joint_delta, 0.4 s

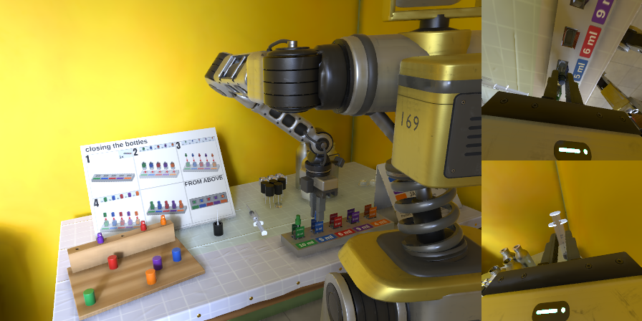R joints 10 55 -30 117 -35 -39 86, 539 -291 1045, 100 0 -2, 0 -100 0, 15. L joints 90 19 -129 106 -103 52 -162, 351 78 827, 0 0 -100, -96 -29 0, 15. Torso joints 474. Base. Camera -532 367 1293, 94 -9 -31, -11 -99 -4

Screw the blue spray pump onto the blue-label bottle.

R500500500500500500500485 L499500500498500500498515 B500500500
